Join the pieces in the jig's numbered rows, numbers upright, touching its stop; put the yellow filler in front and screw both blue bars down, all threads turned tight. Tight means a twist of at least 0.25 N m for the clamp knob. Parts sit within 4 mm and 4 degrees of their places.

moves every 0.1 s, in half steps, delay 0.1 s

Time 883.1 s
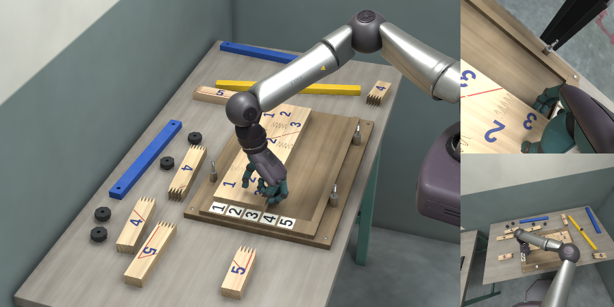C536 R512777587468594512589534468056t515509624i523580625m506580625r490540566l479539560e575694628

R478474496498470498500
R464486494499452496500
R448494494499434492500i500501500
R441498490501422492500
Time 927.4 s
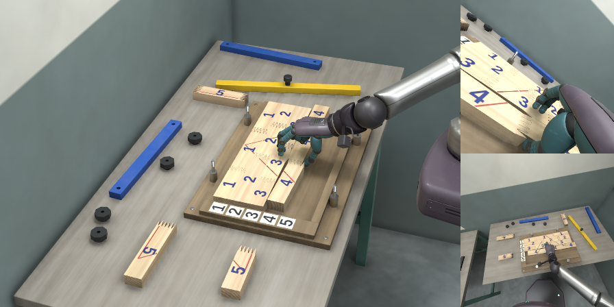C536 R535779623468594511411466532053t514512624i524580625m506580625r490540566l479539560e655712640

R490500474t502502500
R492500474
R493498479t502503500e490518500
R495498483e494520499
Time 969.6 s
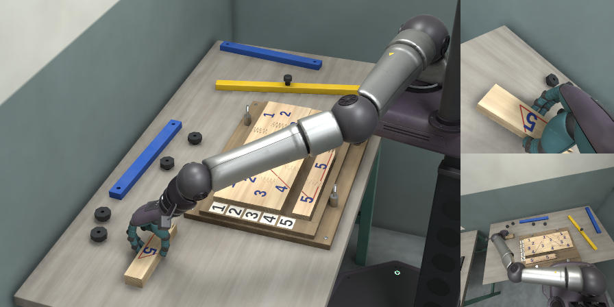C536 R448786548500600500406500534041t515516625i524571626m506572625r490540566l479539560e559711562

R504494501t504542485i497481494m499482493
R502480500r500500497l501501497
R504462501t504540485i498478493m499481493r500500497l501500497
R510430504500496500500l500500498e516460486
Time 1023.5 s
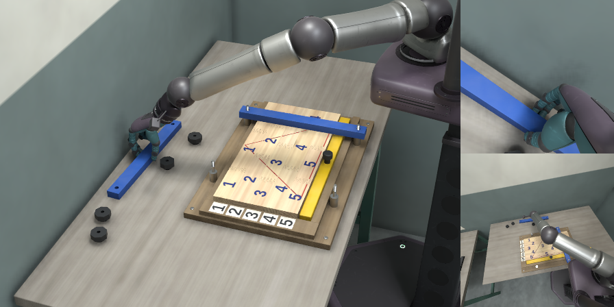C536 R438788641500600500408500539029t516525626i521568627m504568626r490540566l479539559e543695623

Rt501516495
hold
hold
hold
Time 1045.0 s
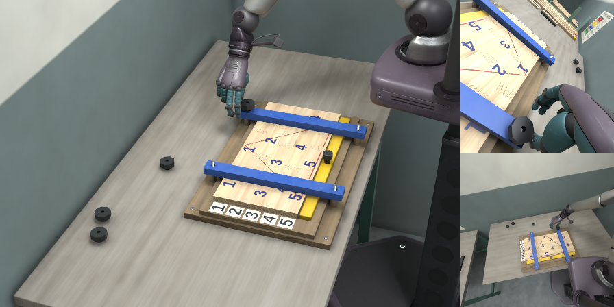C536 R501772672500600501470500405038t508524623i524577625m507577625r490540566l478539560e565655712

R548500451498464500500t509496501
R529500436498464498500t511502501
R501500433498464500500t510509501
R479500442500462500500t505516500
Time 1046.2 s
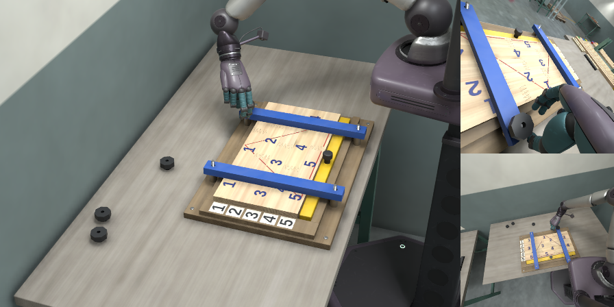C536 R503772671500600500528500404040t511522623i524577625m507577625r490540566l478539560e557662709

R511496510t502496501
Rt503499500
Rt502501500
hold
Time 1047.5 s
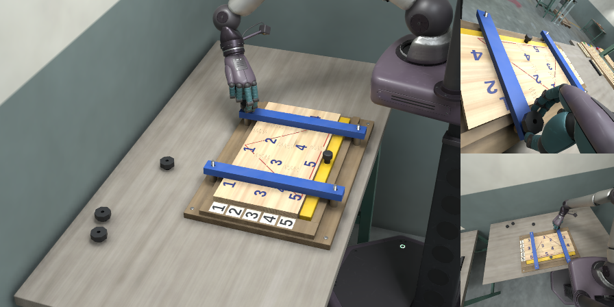C536 R505771674500600500531500405032t515523624i524571625m506570625r490540566l479539559e558661711

R504498501500528500500t504538484i498480494m499482492r500500497l501500497
R502498500500560500500t503533488i498483495m500485494r500500497l501500497
R502498500500598500500t504528491i498485496m500488496r500500497
R502498500500630502500r500500497l500500498
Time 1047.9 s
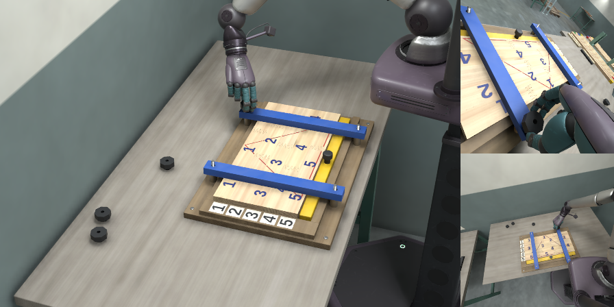C536 R505771675500600500513500401029t513525624i525569625m506567624r490540562l479539556e560659712

R500498500500648502500t505530490i497485496m500487496r500500497l500500498
R500498500498654502500t506532488i497484495m500487495l500500498
R500498500498656502500t506536486i496482495m499485494r500501498l500501498
R502498500500646500500t507540483i496481494m499484493
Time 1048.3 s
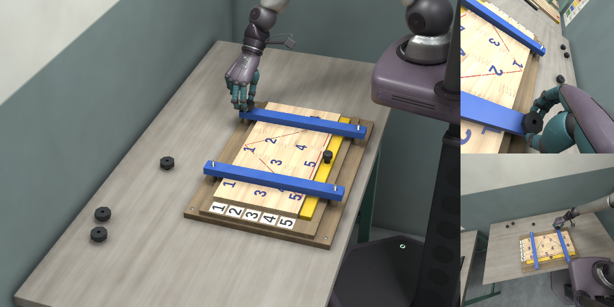C536 R505771675500600500438500422029t514523624i525568625m507566625r490540559l479540553e571651715

R502498498500624500500r500501498l500501499e517504519
R500498498502590500500r499501499l500501499
R500498498500552500500
Rr500501499l500501499
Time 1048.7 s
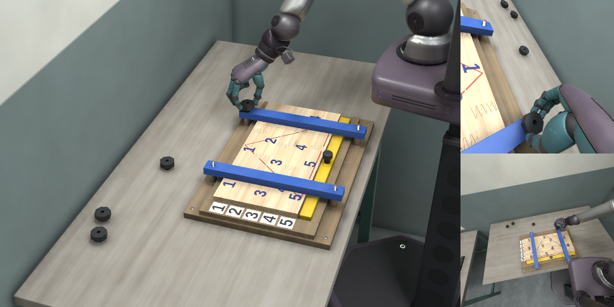C536 R506771675500600500403500477028t514524624i523568625m506566624r490541557l478541552e575650718

hold
hold
Rr499502499
R499498496500502502500
R499498496500514502500e497510508
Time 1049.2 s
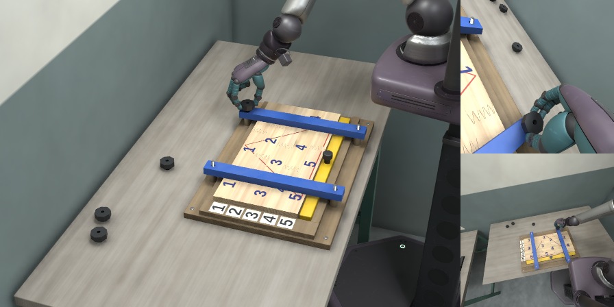C536 R506771675501600500401501483028t514524624i523568625m506566624r490543556l478542551e575650718

R499498496500532502500
R498498498500558500500
R498498498502580500500e462518484
R498498498502584500500
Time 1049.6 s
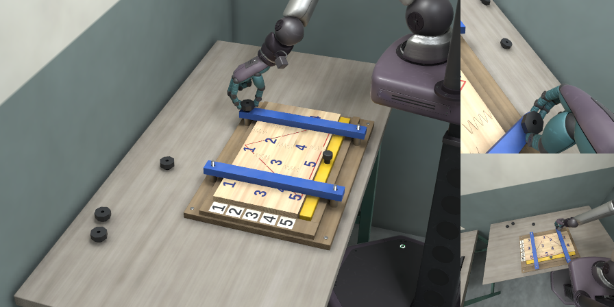C536 R506771675501600499400501503028t514524624i523568625m506566624r489543555l478542551e574652719

R496498497502574502500
R496498497500548502500
hold
R496498497
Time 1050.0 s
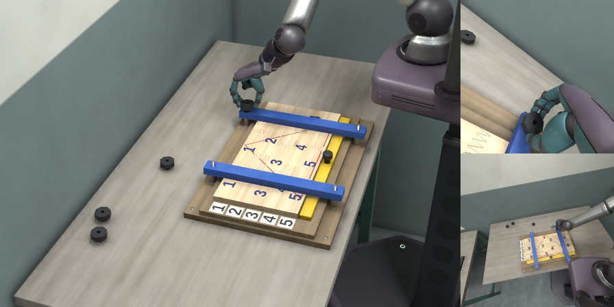C536 R506771675500600500409500540028t513524624i523568625m506566624r489543555l478542551e568654715

hold
hold
R496498497502514500500
R496498497500534500500
R494498497500562500500e460518471
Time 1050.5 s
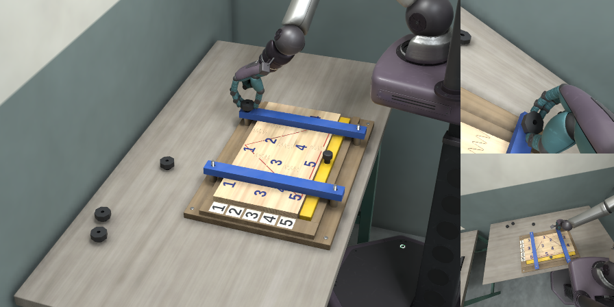C536 R506771675500600500410500543028t514524624i523568625m506566624r489543555l478542551e567654715

R496498497500582502500
R496498497502584502500
R496498497502574500500t509540483m500485494
R496498499502548500500
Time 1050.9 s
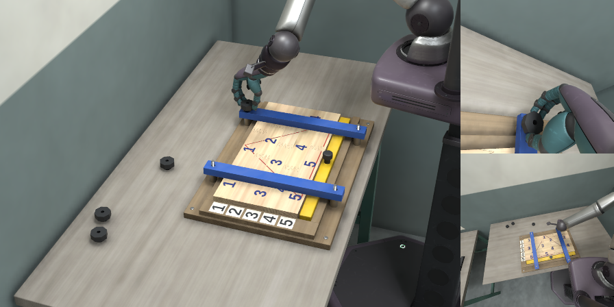C536 R506771675500600500433500574028t513524624i523568625m506566624r489543555l478542551e561657709

hold
R494498499
R494498499500502502500
hold
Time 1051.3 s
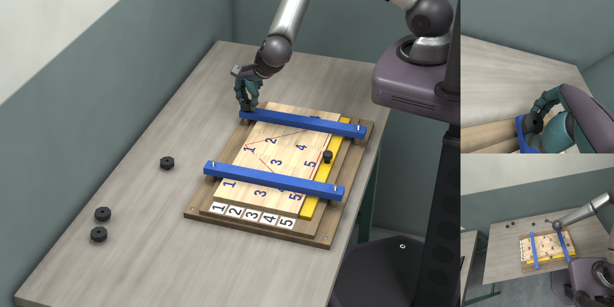C536 R506771675501600500450500586029t513524624i523568625m506566625r489543555l478542551e557659706

hold
Rt505522494i499490497m500492497
Rt500499500i500499500m500499500
Rt500498500i500502500m500502500
Rt500497500i500505500m500504500
Rt501492499i500511500m500511500r500499502l500499501
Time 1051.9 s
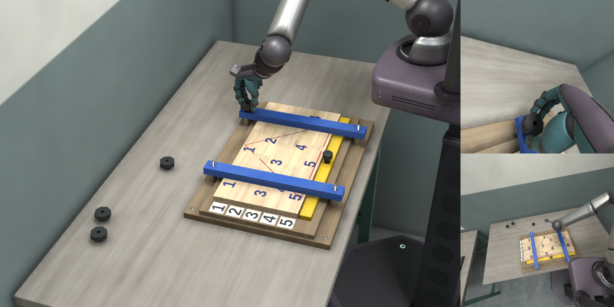C536 R506771675500600500450500587033t512520624i524569625m506567625r489543555l478542551e557659706

Rt503494499i500507500m500512500r501496503l501497503
Rt502497500i500503500m500506500r500499505l500499504
Rt501501500r500499504l501499503
R502498500500488500500t500502501r500500506l501499505
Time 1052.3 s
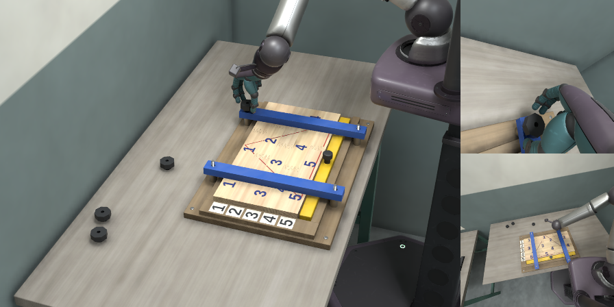C536 R505771675500600500450500587049t515514624i524578625m506579625r490541559l478540553e557659706

R502498500500468500500
R502498502500436500500t500501500r500500504l500500503e535484532
R502498500498400500500
R502498500498370500500l500500501
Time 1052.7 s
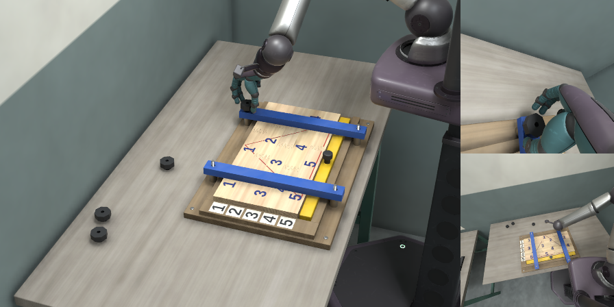C536 R505771675500600500438500579047t515516624i524577625m506578625r490540565l479539558e559658708

R504498499500354500500e587472565
R504498499500348502500
R506498499500348502500t500501500
R504498501500348502500
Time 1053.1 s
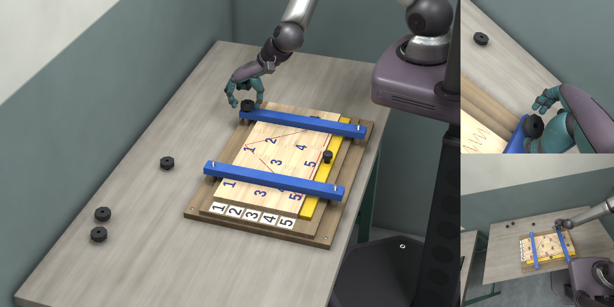C536 R505771675501600500401501516047t515515624i524577625m506578625r490540566l478539559e571653717

R506498501500346502500
R504496501498346502500
R506498501498346500500e453520476
R508498503500348498500
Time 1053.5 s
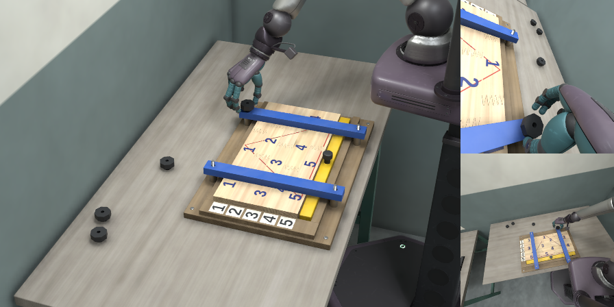C536 R505771674499600500423500436047t515516624i524577625m506578625r490540566l478539559e574649716

R508500503500348498500
R506498503500358498500
R503500505500378498500
R503498505500412498500
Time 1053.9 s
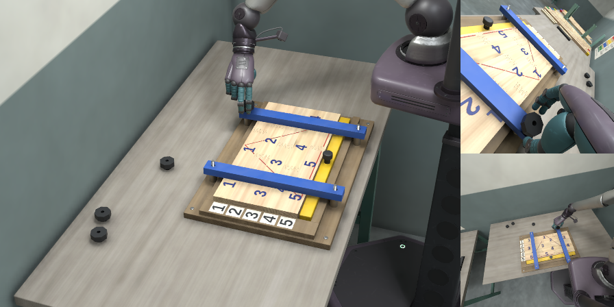C536 R506771674499600500496500400047t515516624i524577625m506578625r490540566l478539559e564656713

R502498502500450498500
R502498500
R502498500500494500500
hold
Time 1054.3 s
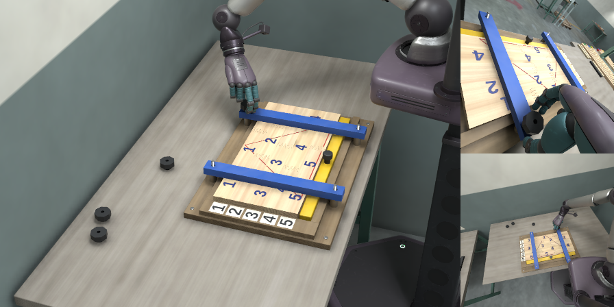C536 R506771675500600500534500406047t515516624i524577625m506578625r490540566l478539559e558661710

hold
Rt500505500i500495500m501496500
R502500498500502500500
Ri500495500m500496500
R502500498500504500500t500504500i500495500m500496500
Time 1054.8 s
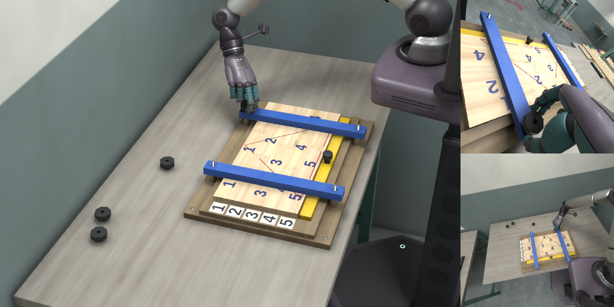C536 R506771675500600500534500406040t515519624i524573625m507575625r490540566l478539559e558661710

R502498500i500495500m500496500
R502498500500504500500t500499500i500499500m500496500
R502498500500504502500i500501500m500496500
R502498500500508502500m500496500
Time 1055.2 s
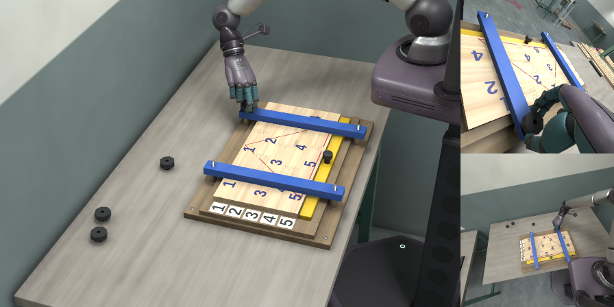C536 R506771674500600500532500405034t515521624i524570626m506570625r490540566l478539559e558661710

R502498502500520500500i500499500m500501500
R502498502500540500500t501512498i499493498m500496498r500500499l501500499
R502498502500578500500t502520496i499489498m499492497r500500497l501500497
R502498500500616502500t502521495i498489497m499491497e558448517
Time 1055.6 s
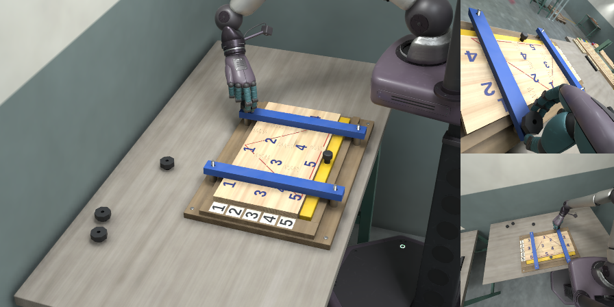C536 R505771674500600500523500403033t515521624i524570625m507569625r490540566l479539559e560660711

R502498500500642500500t503523494i498487497m499490497r500500497l501500497
R502498500500652500500t503528491i498486496m500489496r500500497
R500498500500656500500t504532489i498485495m500488495l501501498
R502498500500654500500t505536487i498483495m500487495r500500497l500500498
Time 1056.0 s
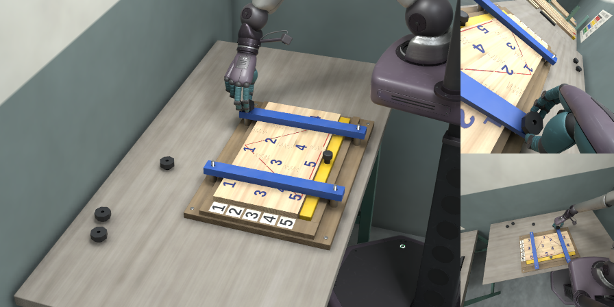C536 R505771675500600500456500410030t514522624i524568625m506566624r490540562l479539556e569652714

R502498500500636500500t507540484i497482494m499485493l500500498
R502498502500610500500t510540484r500501497l500500498e519520535
R500496502502570502500t514539484m499484493l500501498
R500496502502538502500r500501498
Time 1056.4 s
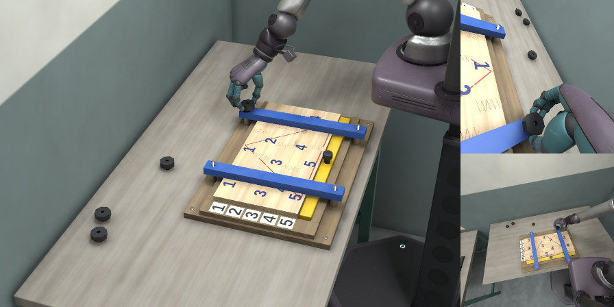C536 R506771674501600500406501467028t506523623i525566625m506567624r490540559l479539553e575650718

Rt518539484m499482492r499501498l500501499
hold
Rt519539484r500501499l500501499
hold
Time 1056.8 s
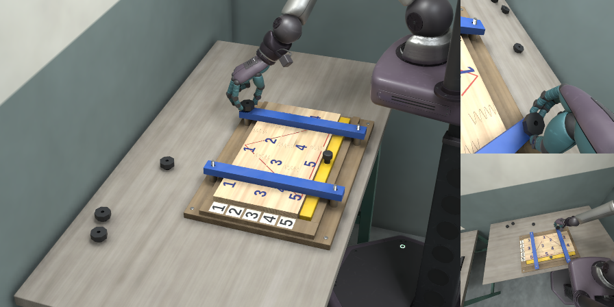C536 R506771674500600500402500482028t506524623i525567625m506568624r490542556l478541551e576652720

R498496502500510500500t521539483r500501499l500501500
R498496502500524500500
R498498502500550500500
R498498500500576502500e469520493
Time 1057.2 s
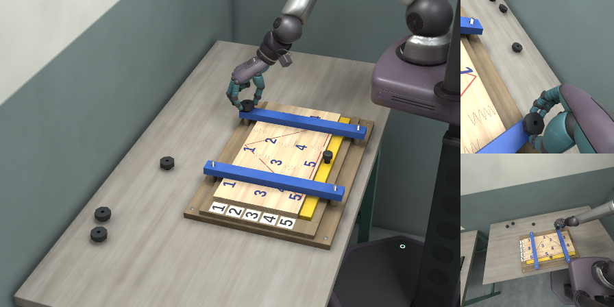C536 R506771675500600500401500488029t507524623i525567625m506567624r490543556l478542551e575652720

R498498500500588502500t521540483i496482494
R500496502500584500500
R500496502502566500500e459512475
R500496502502542500500
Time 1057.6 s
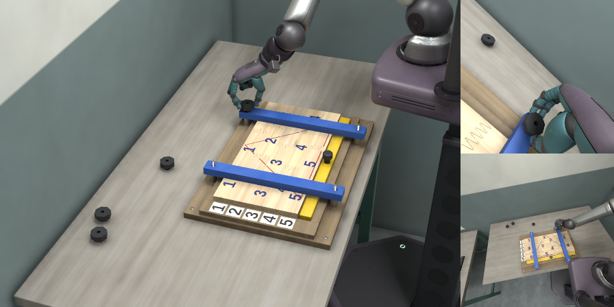C536 R506771675500600499403500525028t505524623i526566625m506568625r490543556l478542551e571655718

Rt522539483i496480493m500490496
hold
hold
Ri496479492
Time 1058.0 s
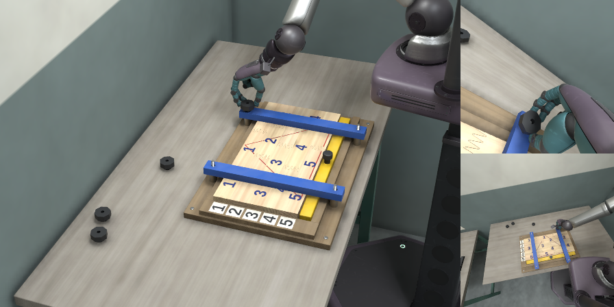C536 R506771677500600501409500542024t508525623i524568625m505562623r490543556l478542551e568656717

R494498489498504500500
R494498489498516502500
R494496489498534502500
R494496489498562502500
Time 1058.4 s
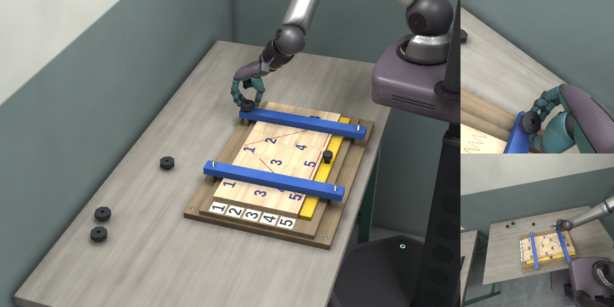C536 R506771676500600500411500545025t508525623i524568625m505562623r490543556l478542551e568656716

R494498489500582500500
R495498491500586500500e444528458
R495498491500576500500
R490496486500550502500t511534486i499483494m501492496
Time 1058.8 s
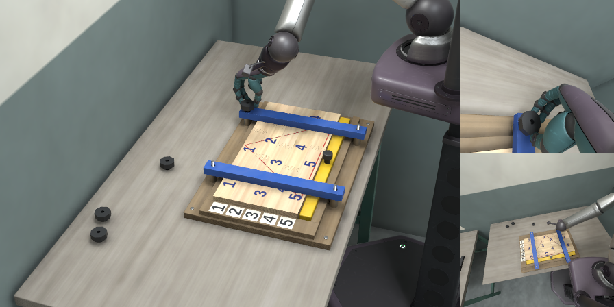C536 R507771677501600501436500577019t507528623i522566624m505558621r490543556l478542551e561658711

hold
hold
hold
hold
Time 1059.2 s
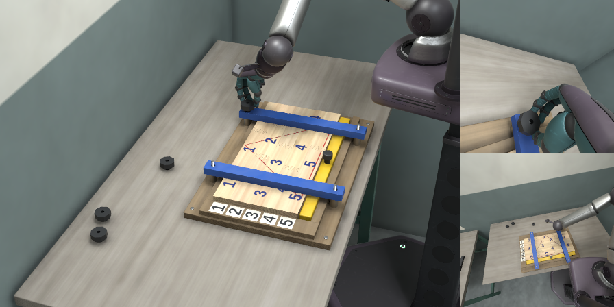C536 R508771677501600501450499587016t504531621i525566624m506558621r490543556l478542551e557660708

Rt507516496i498492498m500497499
Rt500499500i499500500m500499500
Rt500498500i500502500m500502500
Rt502497500i501504500m500504500
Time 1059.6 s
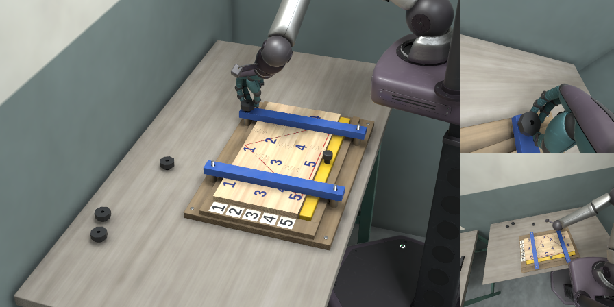C536 R507771677501600501451499587019t502529622i524567624m506559622r490543556l478542551e557660708

R492496489498498502500t506489501i501511500m500511501r500499502l500499501
Rt511487502i500511501m501515502r500498506l501497503
Rt514489502i499505500m501515502r500499504l500499504
Rt511495502i499500501m501508502l500499503
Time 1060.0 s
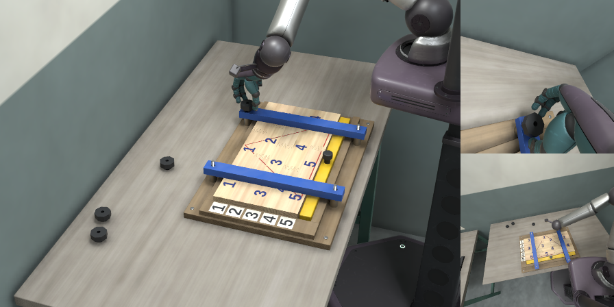C536 R506771675500600501450500587044t509516623i525578625m506574624r490541560l478540553e557660708

Rt504501501i499499500m500501501r500498503l500501504
Rt500503500r500498504
R502498500500488500500
R502498500500468500500t499501500r500500502l500500501
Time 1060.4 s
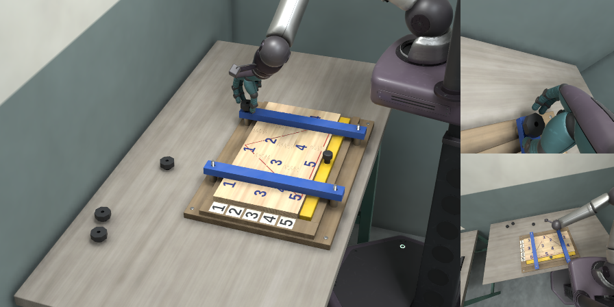C536 R505771675500600500450500586047t516516624i524577625m506578625r490539563l478540557e557660708

R502498502500436500500
R500498500498398502500r500501501e561474550
R502500500498372500500r500501501l501499502
R504498501500356500500r500501501
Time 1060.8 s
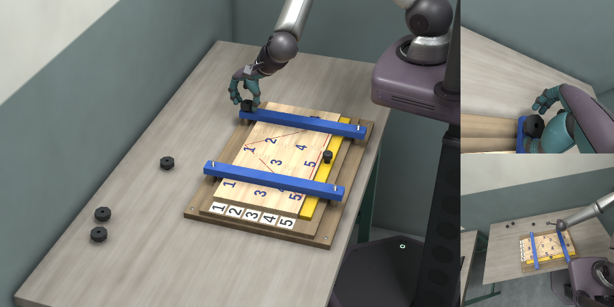C536 R505771675500600500422500562046t515516624i524577625m506578625r490540565l478540558e561658711

R506500499500350500500l501499501e583472550
R504498499500346502500
R504498499498346502500
R504496501498346502500
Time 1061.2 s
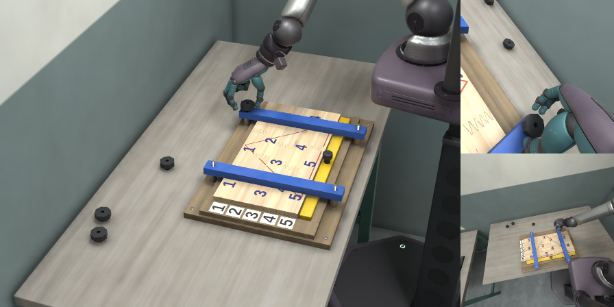C536 R505771674501600501401501485046t515516624i524577625m506578625r490540566l479539560e574653719

R504496501498346502500t500501500
R506496501500346500500
R508498503500348500500
R507498505500348498500
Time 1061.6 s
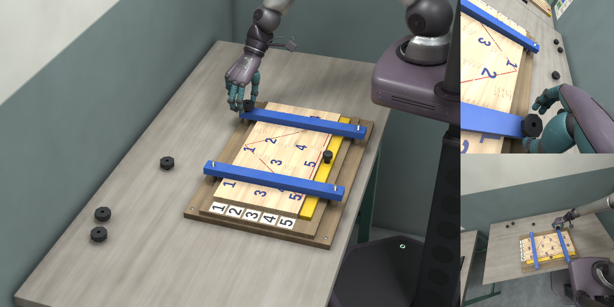C536 R505771674499600500447500415047t515515624i524577625m506578625r490540566l479539560e571650714

R505500505500358498500
R505500505500378498500e433552473
R504500503500412498500
R502500500500450498500
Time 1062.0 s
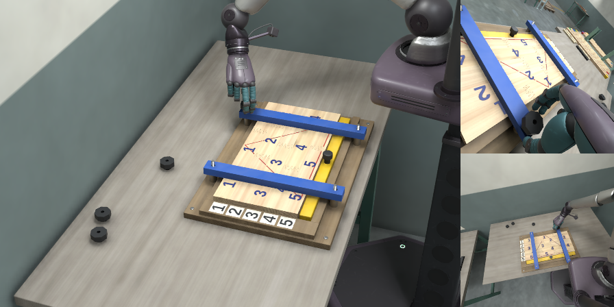C536 R506771675499600500520500402046t515516624i524577625m506578625r490540566l479539560e561658711

R502498500
hold
hold
hold
Rt500505500i500496500m500495500
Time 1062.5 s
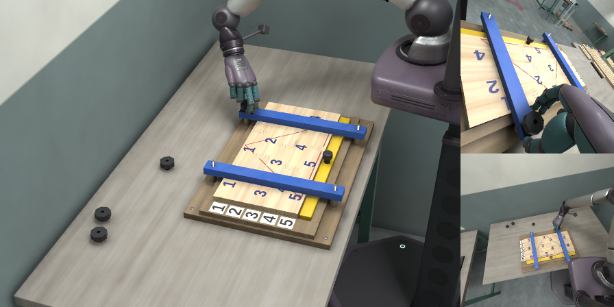C536 R506771675500600500534500406046t515516624i524577625m506578625r490540566l479539560e557660708

R502498500500502500500
R502498500500504500500t500505500i500496500m500495500
Rt500504500i500496500m500495500
R502500500500504502500t500504500i500496500m500495500
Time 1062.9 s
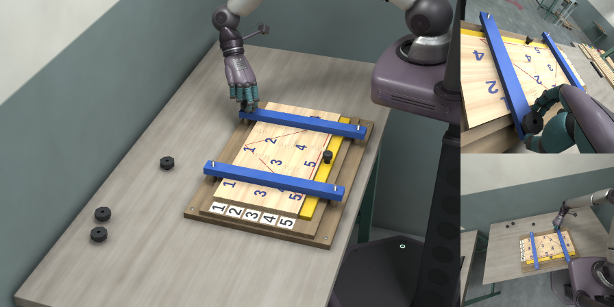C536 R506771675500600500533500406036t515521624i523572625m506572625r490540566l479539560e557660708

R502500500500504502500t500501500i500499500m500495500
Rt500507499i500498500m500497499
R502498500500506500500t502523494i499490498m500491497r500500498l500500498
R502498500500520500500t504536486i498483495m499485493r500500497
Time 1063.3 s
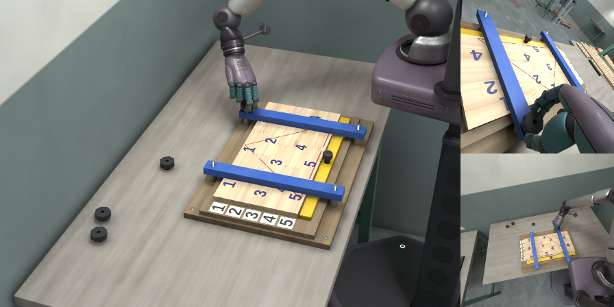C536 R506771675500600500531500405032t515523624i524571625m506569625r490540566l479539560e558660709

R502498500500540500500t505539484i498481494m499482492r500500497l501500497
R502498498500580500500t505539484i497479494m499481492r500500497
R500498498500616500500t507538484r500500497l501501497
R498498498500642502500t511539483r500500497
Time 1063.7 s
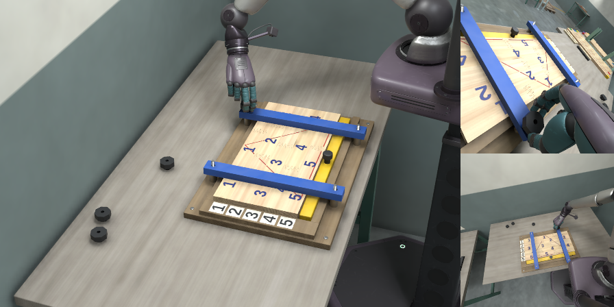C536 R506771675500600500506500400028t508525624i525568625m506568625r490540562l479539556e561658710

R494498499500656502500t517539483i497483494m499480492r500500497l500500498
R491496503500660502500t523539484r500501497l500500498
R504498503500658500500t524541482i496479493m499482493l500500498
R512496500500638500500t516537484i496480493l500501498
